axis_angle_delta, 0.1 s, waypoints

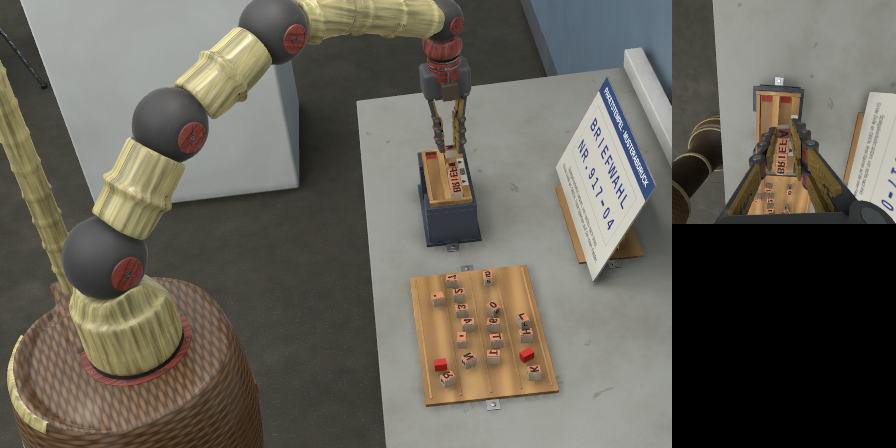R 763 262 159, 0 0 -100, 96 -28 0, 21. Camera 6 -1232 1385, 24 73 -64, 90 -41 -13

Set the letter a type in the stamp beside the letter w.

position: 0.2 0.5 -0.8; rotation: 0.00 -0.02 -1.00 5.9; gripper: 1.4
